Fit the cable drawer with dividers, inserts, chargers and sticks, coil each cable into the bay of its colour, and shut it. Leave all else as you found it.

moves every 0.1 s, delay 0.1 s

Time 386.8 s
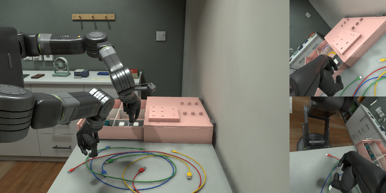C518 R450616441513598484436520574011t517528606i517566608m506543575r490540566l479539560e429545367 L489606485499600499476498403007t518469606i518437608m506457574r490460566l479461559e446533523

L503533494
L500529499
L499520500
L499510501
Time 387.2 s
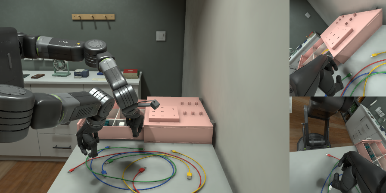C518 R450616441513598484436520574011t517528606i517566608m506543575r490540566l479539560e429545367 L490617482500600500476500403007t518469606i518437608m506457574r490460566l479461559e445540519

hold
hold
hold
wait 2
R499499502
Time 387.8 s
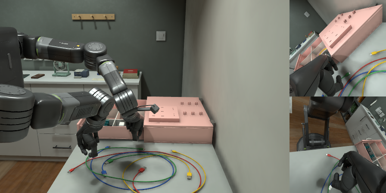C518 R450616441513598484436520574011t517528606i517566608m506543575r490540566l479539560e429545367 L490620482500600500476500403007t518469606i518437608m506457574r490460566l479461559e445541518

L499499502
hold
hold
hold
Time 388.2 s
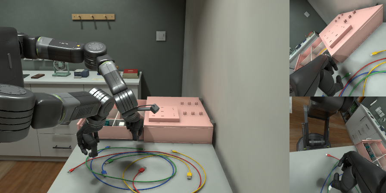C518 R450616442513598484436520574011t517528606i517566608m506543575r490540566l479539560e429545367 L490620482500600500476500403007t518469606i518437608m506457574r490460566l479461559e445541519

L502504500501501500500
L504510500
L506518500501501500500
L507522500501501499500
L505524500501501499500
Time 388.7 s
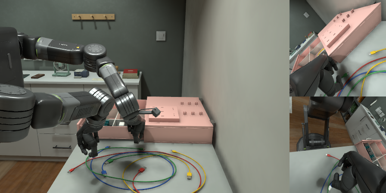C518 R450616442513598484436520574011t517528606i517566608m506543575r490540566l479539560e429545367 L492624482500600501475501403007t518469606i518437608m506457574r490460566l479461559e445544516

L503521501
L500516500
L499510501
L499504501
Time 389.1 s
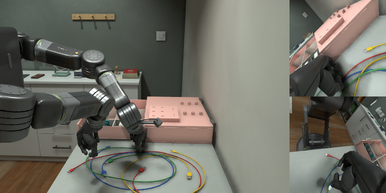C518 R450616442513598484436520574011t517528606i517566608m506543575r490540566l479539560e429545367 L494633482500600502474502403007t518469606i518437608m506457574r490460566l479461559e443550512

R499499501
hold
Lt500501502
Lt500502502
Lt500496501i500505500
hold
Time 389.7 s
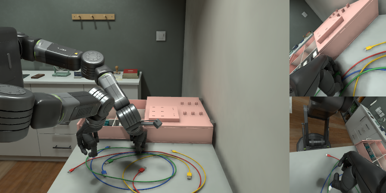C518 R449616442513598484436520574011t517528606i517566608m506543575r490540566l479539560e429545367 L494633482501600501474501403006t517468605i518437608m506457574r490460566l479461559e443550512

Lt500500501i500505500
Lt500502501i500505500
Li500505500
Li501505500
